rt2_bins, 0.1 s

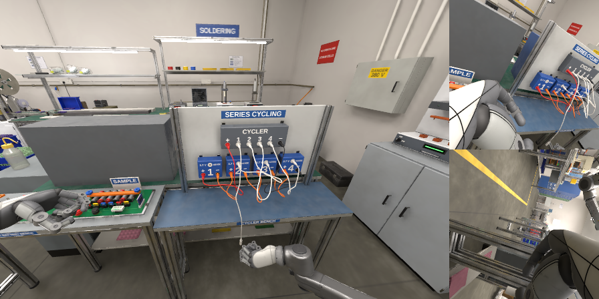R 555 -135 639, 82 42 -40, -45 89 1, 10, tips 17 33 122, 18 70 123, 7 47 80, -11 43 71. L 441 339 1022, -11 -88 -47, -99 8 9, 11, tips 17 -31 122, 18 -70 123, 7 -47 80, -11 -43 71. Base. Camera 145 -6 1340, 90 -7 -44, -8 -100 0

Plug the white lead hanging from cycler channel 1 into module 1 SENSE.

0 128 128 128 128 128 128 232 128 128 128 128 128 128 128 128 128 128 128 128 128 128 128 128 128 128 229 128 128 128 128 128 128 128 128 128 128 128 128 128 128 128
